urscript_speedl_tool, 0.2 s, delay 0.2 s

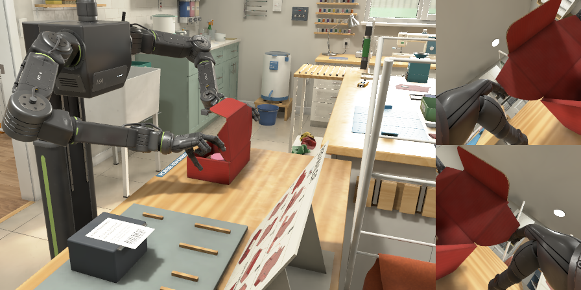R -13 424 1057, 71 71 0, 71 -71 -1, 76, tips 13 -5 104, 17 82 106, 5 83 105, -9 33 55, -18 33 50. L 118 426 1382, 54 71 -45, -55 70 45, 75, tips 12 5 104, 17 -82 105, 6 -84 105, -8 -33 55, -18 -32 50. Base. Camera 535, 1 34 94, 100 -2 0

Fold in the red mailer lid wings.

speedl(in_tool([0.062, -0.005, -0.020, 0.02, 0.04, -0.02]), a=5) # right
rq_move(11) # right
set_thumb([0.000, 0.000, 0.000]) # right
set_index([0.000, 0.006, -0.004]) # right
set_middle([0.000, 0.000, 0.000]) # right
set_ring([0.000, 0.000, 0.000]) # right
set_little([0.000, 0.000, 0.000]) # right
speedl(in_tool([0.059, 0.020, -0.026, 0.00, 0.00, 0.00]), a=5) # left
rq_move(14) # left
set_thumb([0.000, 0.000, 0.000]) # left
set_index([0.000, 0.000, 0.000]) # left
set_middle([0.000, 0.000, 0.000]) # left
set_ring([0.000, 0.000, 0.000]) # left
set_little([0.000, 0.000, 0.000]) # left
set_base([0.000, 0.000, 0.00])
